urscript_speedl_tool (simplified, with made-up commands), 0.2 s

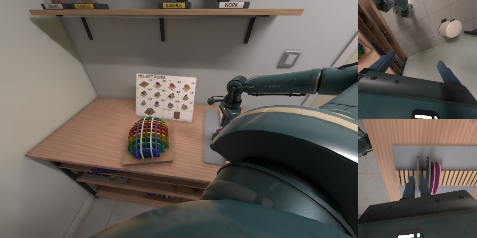R 217 413 430, 0 100 0, -6 0 100, 13. L -404 127 -147, -1 100 0, -71 0 -71, 110. Base. Head -45 41. Camera 585, 0 65 76, 100 0 0

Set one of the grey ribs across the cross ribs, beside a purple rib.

right: speedl(in_tool([-0.191, -0.025, 0.007, 0.00, 0.01, 0.65]), a=5)
right: rq_move(225)
left: speedl(in_tool([0.000, 0.000, 0.000, 0.00, 0.00, 0.00]), a=5)
left: rq_move(0)
set_base([0.000, 0.000, 0.00])
set_head([0.00, 0.00])
